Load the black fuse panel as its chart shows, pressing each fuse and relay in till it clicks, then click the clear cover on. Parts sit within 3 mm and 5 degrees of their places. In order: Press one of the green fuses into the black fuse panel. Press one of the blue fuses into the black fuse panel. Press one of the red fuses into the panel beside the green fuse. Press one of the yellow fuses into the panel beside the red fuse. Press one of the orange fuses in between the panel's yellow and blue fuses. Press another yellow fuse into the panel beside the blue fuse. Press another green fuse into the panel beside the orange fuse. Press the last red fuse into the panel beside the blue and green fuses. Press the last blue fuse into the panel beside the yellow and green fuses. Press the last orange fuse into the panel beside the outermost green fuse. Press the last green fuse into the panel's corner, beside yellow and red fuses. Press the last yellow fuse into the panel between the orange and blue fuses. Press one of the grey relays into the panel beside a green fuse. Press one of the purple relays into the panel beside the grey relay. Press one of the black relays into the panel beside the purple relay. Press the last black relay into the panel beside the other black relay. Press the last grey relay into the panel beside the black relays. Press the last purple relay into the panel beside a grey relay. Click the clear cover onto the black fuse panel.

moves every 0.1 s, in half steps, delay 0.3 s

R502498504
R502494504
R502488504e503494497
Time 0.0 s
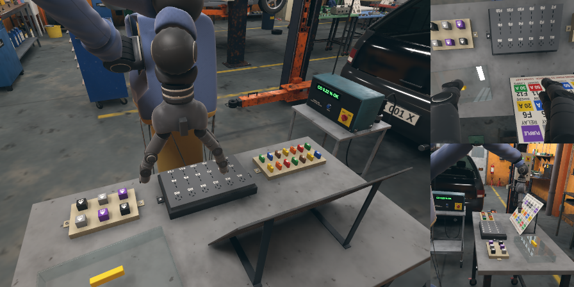C535 R482596360500600500597500525152t500408677i515590678m485590678e389488416

R502478504e503484497
R502468504e502474495
R502460504e502468495
R503452501e503462497
R503444501e504458498
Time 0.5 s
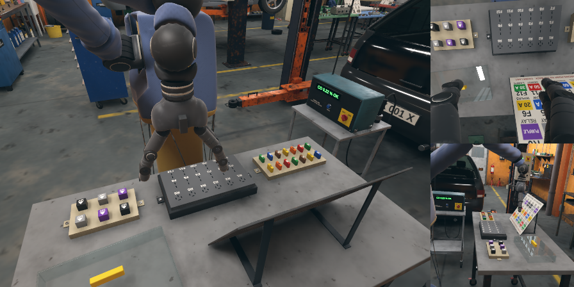C535 R482594360500600500597500525152t500408677i515590678m485590678e389486417

R502444504e504458498
R502450504e503460497
R501456502e503462497
R501458502e503464497
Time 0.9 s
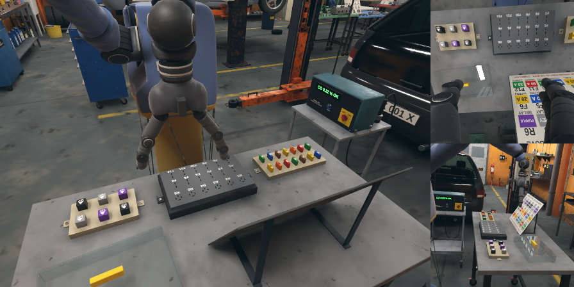C535 R482585360500600500597500526152t500408677i515590678m485590678e389477417

R502458504e503464497
R502458504e502466495
R502456504e502464495
R502452504e503460497
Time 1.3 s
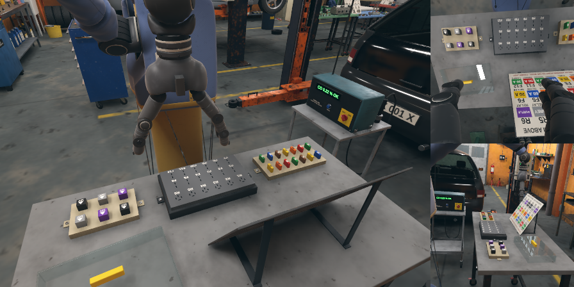C535 R482575360500600500597500526152t500408677i515590678m485590678e389467417

R502454504e503462497
R502458504e502464495
R502458504e504464494
R501454502e503462497
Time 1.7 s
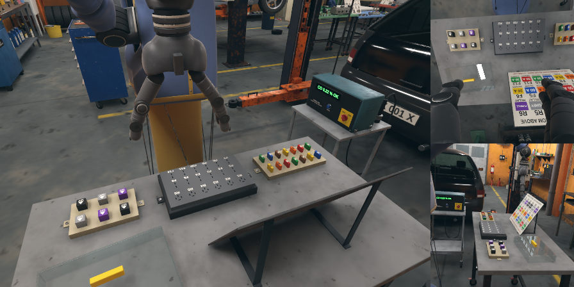C535 R482566360500600500597500525152t500408677i515590678m485590678e389458417

R502456504e503464497
R502458504e503466497
R502460504e504466494
R503456503e504464494
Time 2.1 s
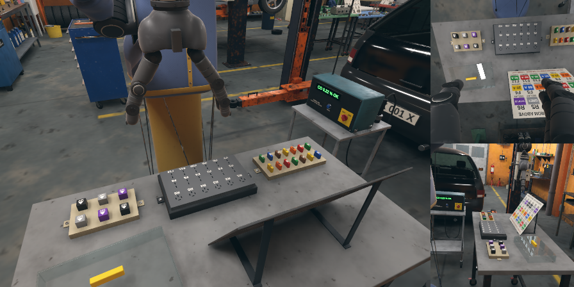C535 R482557360500600500597500526152t500408677i515590678m485590678e389449417

R503454503e505462496
R502456504e503464497
R502458504e503464497
R502456504e502464495
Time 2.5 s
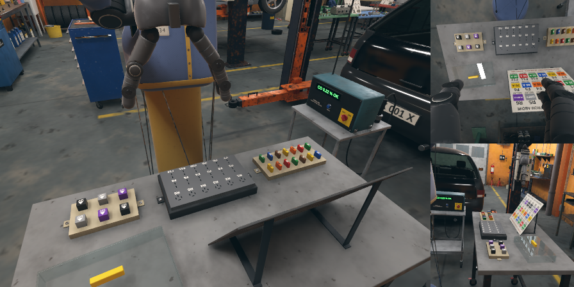C535 R482548360500600500597500525152t500408677i515590678m485590678e389441417

R502458504e502464495
R502464504e503466492
R502472504e503472492
R502482504e501486493
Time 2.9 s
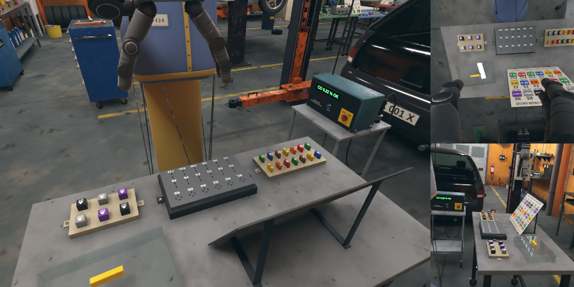C535 R482539360500600500597500525152t500408677i515590678m485590678e389432417

hold
hold
hold
B497505504
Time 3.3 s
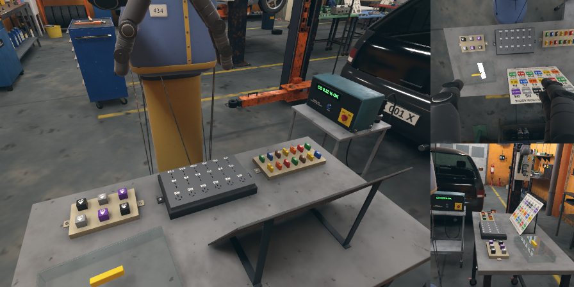C535 R482534360500600500597500525152t500408677i515590678m485590678e389425416

B490517514
B482530526
B477540534
B474544537
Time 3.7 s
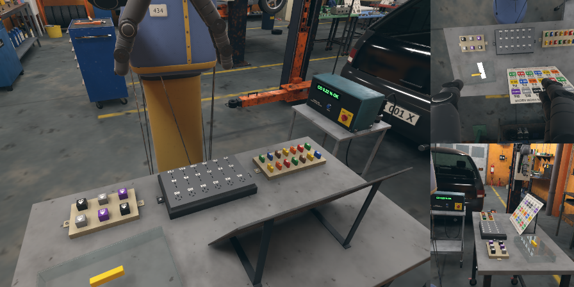C535 R483534361500600501597499526152t500408677i515590678m485590678e390425417

B476540534
B481532528
B490518516
hold
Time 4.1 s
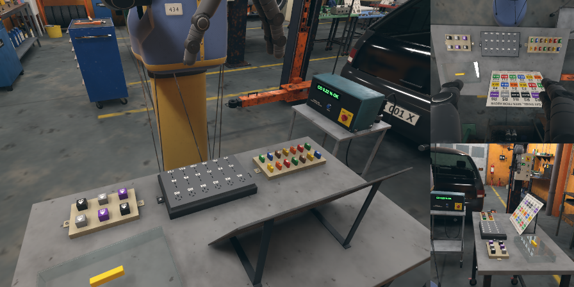C535 R515534379500600500594500535152t500408677i515590678m485590678e416425425

R489502490
hold
hold
hold
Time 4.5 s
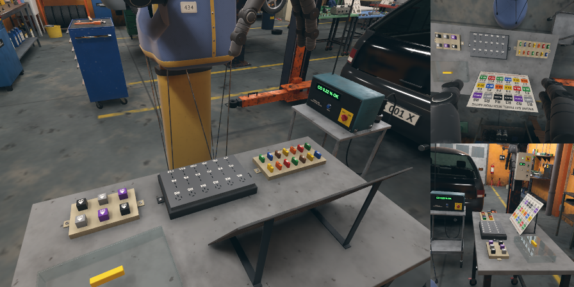C535 R530534389499600500592500539152t500408677i515590678m485590678e428426430

hold
hold
hold
hold
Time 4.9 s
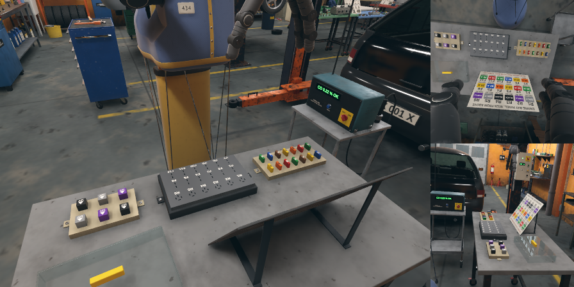C535 R530534389500600500592500539152t500408677i515590678m485590678e429425431

hold
R511498515t500505500i500495500m500495500
R523498527t500509500i500491500m500491500
R536502540t500511500i500489500m500489500
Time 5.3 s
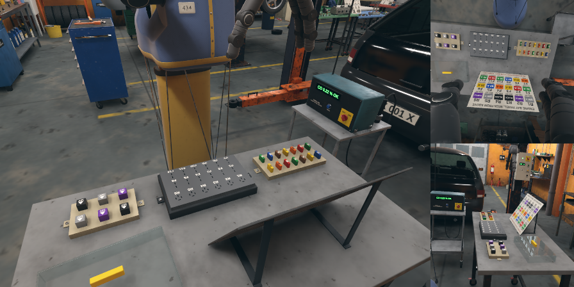C535 R529534388500600500592500539152t500408677i515590678m485590678e429426430

R545506550t500503501i500498501m500498501
R552512555t500512503i500491502m500491502e531510496
R553518557501502497500t500503499i500494499m500494499e535512495
R553522557t500507498i500492498m500492498
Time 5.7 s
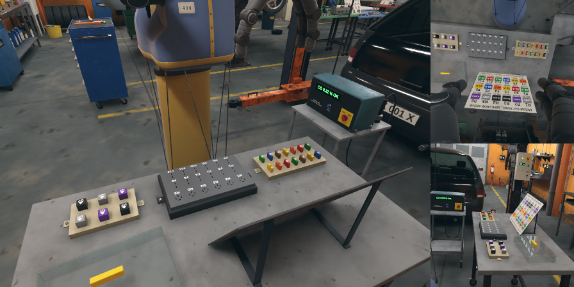C535 R534535393500600500592500539141t500417677i515581679m485581679e431426430

R550524556t500505498i500493498m500493498
R550526556t500507499i500489499m500489499
R550528556t500507500i500488500m500488500
R550532556501500497500t500507500i500487500m500487500e541522492
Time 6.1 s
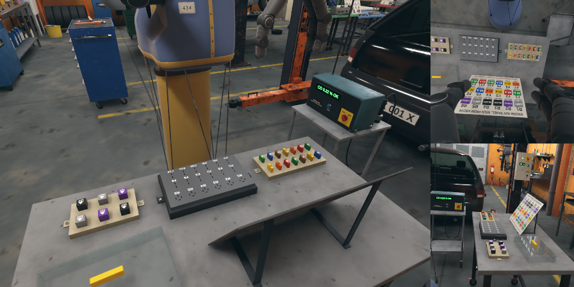C535 R544539404500600500592499538126t500424677i515573679m485573679e439427430

R549536554t500507500i500487500m500487500e541522494
R546536552t500508500i500487500m500487500e541524492
R546538552t500508500i500488500m500488500e544528491
R546540552501500497500t500509500i500488500m500488500e544530491
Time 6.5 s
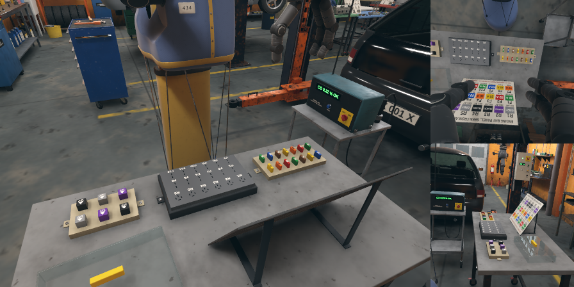C535 R555545415501600501592499539103t500433677i515559678m485559678e448431429

R545544550t500509500i500488500m500488500e545532492
R542544549t500509500i500488500m500488500
R541544547t500512500i500488500m500488500
R541548547501500497500t500512500i500488500m500488500
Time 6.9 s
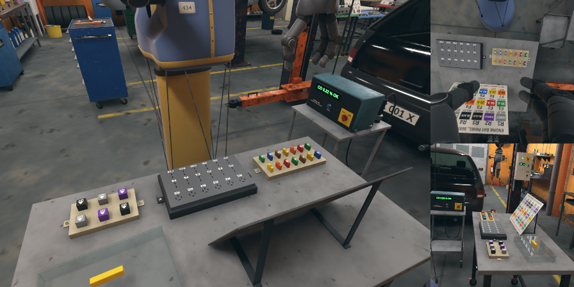C535 R565554426502600501592498538078t500443677i515544678m485544678e457435429

R541552547t500512500i500489500m500489500
R538552544t500512500i500489500m500489500e547536498
R539552541499502498500t500512500i500495500m500495500e549536502
R536556540t500513500i500495500m500495500e547542498
